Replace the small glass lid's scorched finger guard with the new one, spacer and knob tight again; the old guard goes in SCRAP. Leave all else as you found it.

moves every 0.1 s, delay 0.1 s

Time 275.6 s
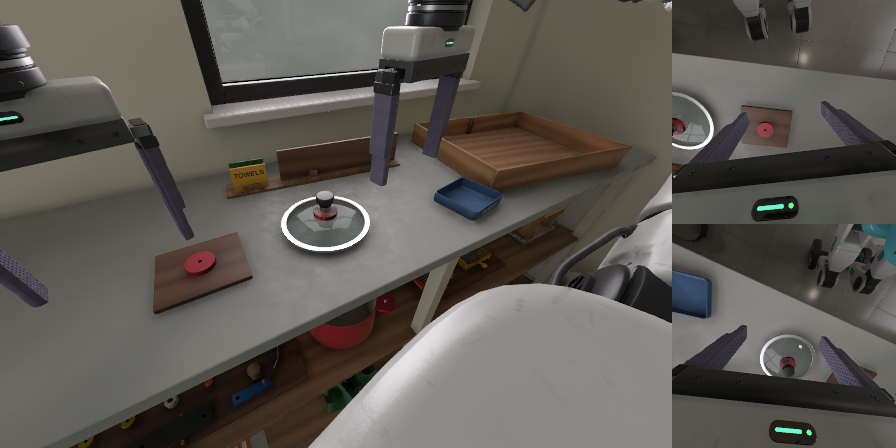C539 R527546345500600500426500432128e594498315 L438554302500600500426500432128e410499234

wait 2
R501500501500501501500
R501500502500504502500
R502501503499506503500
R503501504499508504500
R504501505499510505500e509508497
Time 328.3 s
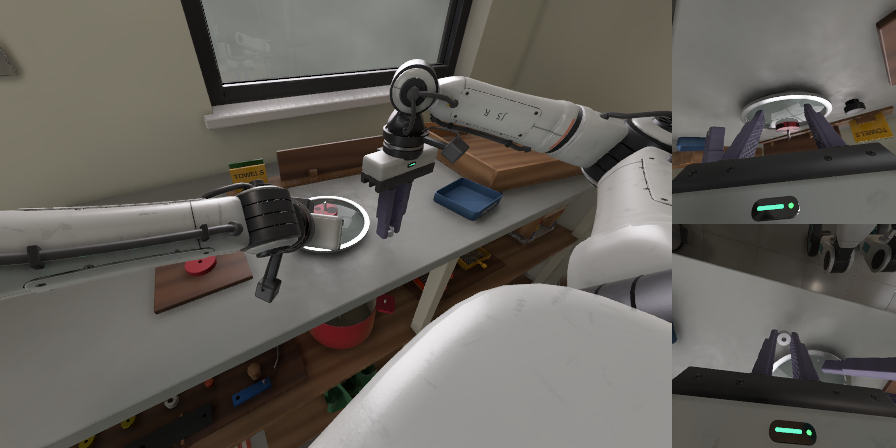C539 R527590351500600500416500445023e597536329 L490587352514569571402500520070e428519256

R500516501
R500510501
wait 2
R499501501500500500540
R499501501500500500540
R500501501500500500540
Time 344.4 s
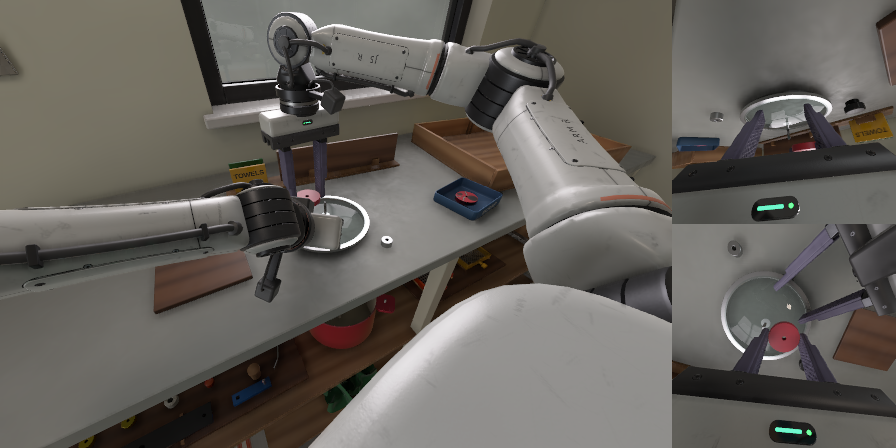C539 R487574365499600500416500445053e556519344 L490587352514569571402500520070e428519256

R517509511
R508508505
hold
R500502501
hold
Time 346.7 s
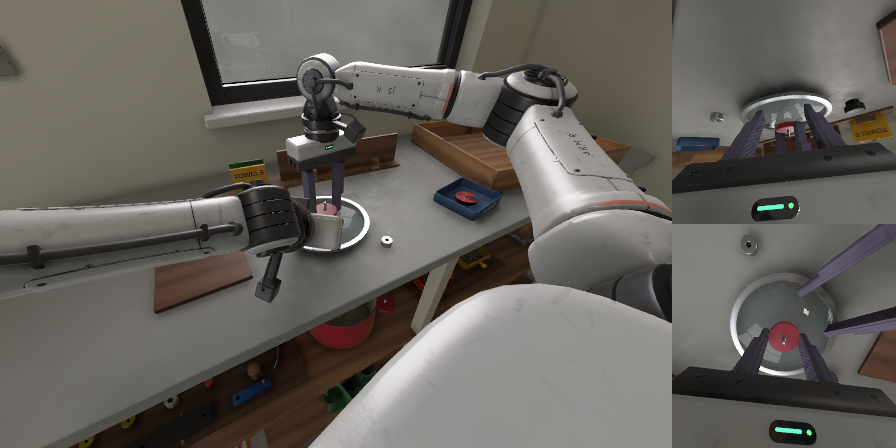C539 R493586369500600500416500445054e564525344 L490587352514569571402500520070e428519257

hold
R500498501
R500492501
R501483500
R505473498
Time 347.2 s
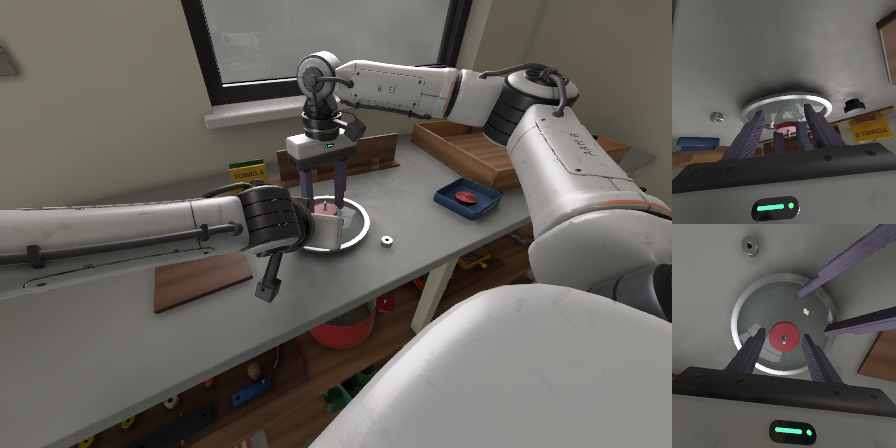C539 R493584369500600500416500445065e564524344 L491587352514569571402500520070e428519256

R516473492
R534485484e533499490
R545495479
R549500477
R548505477
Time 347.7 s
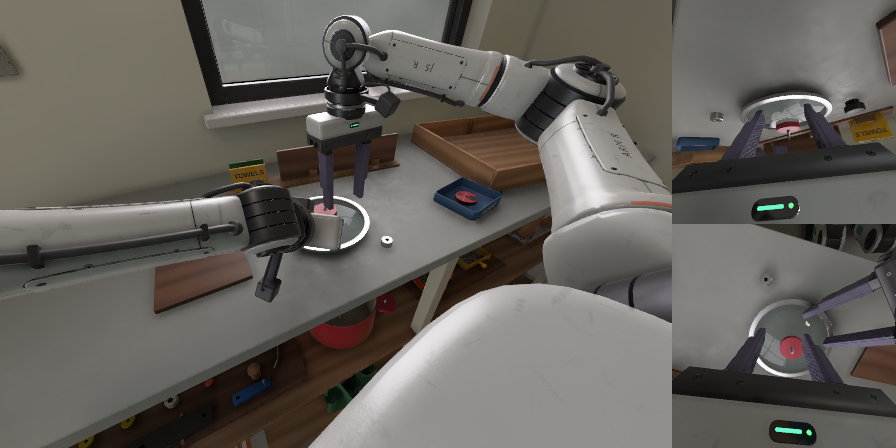C539 R509574361500600501416500445065e581526338 L491587352514569571402500520070e428519257

R546511477
R536521482
R520532491
R507533497
R502524500
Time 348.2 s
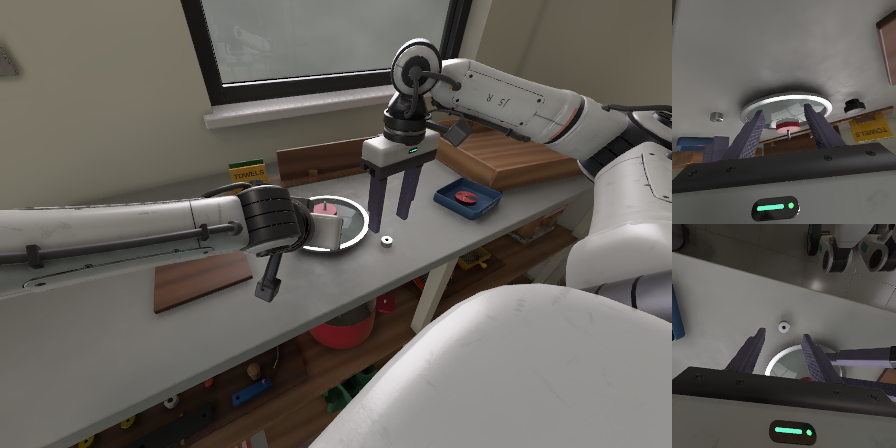C539 R527585352500600501416500445065e596535329 L490587352514569571402500520070e428519257

R500514501
R500506501
hold
hold
hold
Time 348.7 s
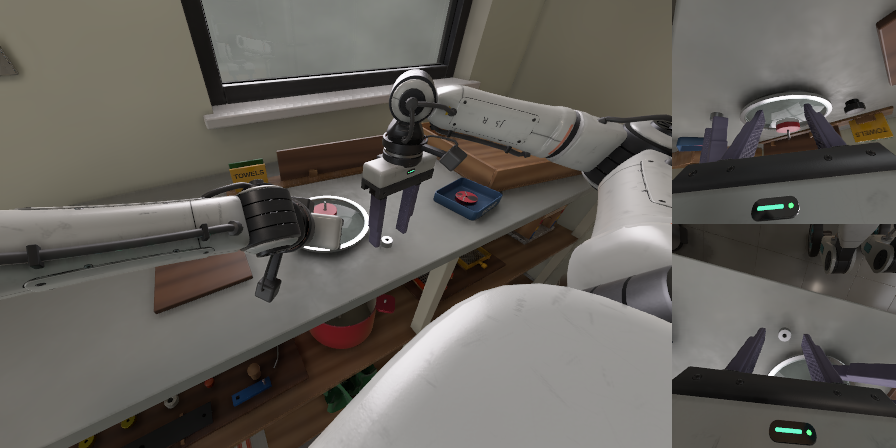C539 R527589352500600500416500445065e597536329 L491587352514569571402500520070e428519256

R499505501
R499510501
R499512501
R500511501
hold
hold
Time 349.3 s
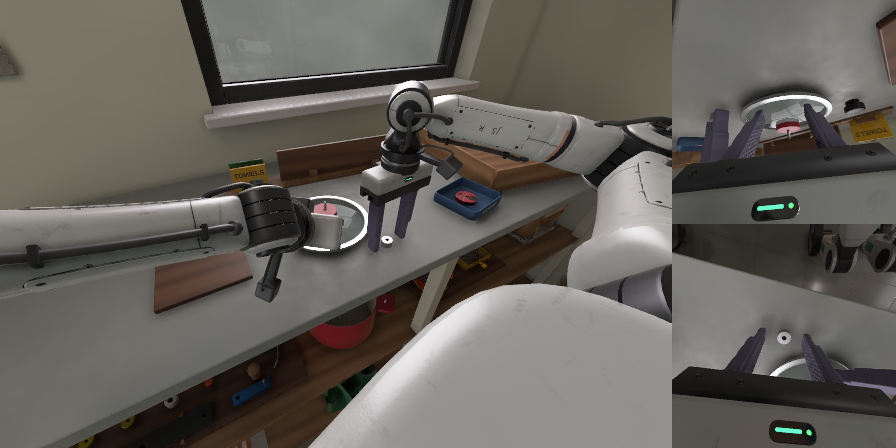C539 R527593352500600500416500445065e597537328 L491587352514569571402500520070e428519256

hold
R500501501499500500460
R500501501499500500460
R499501501500500500460
hold
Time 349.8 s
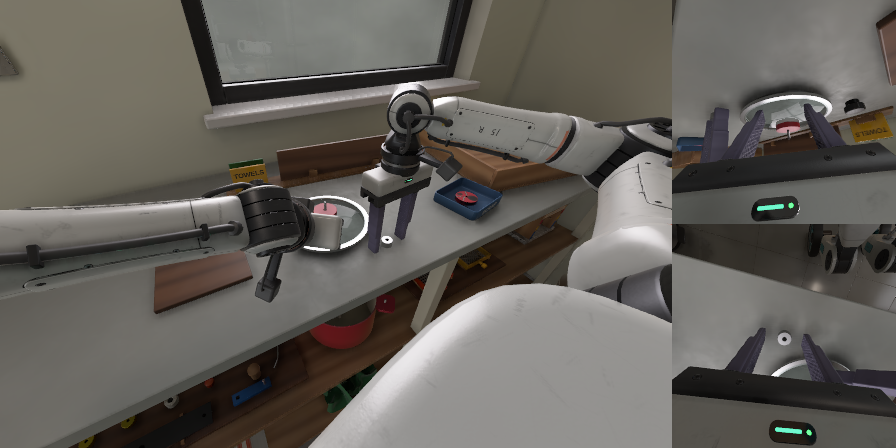C539 R527594352500600500416500445048e597537328 L491587352514569571402500520070e428519256

R500501501500500500471
hold
hold
hold
hold
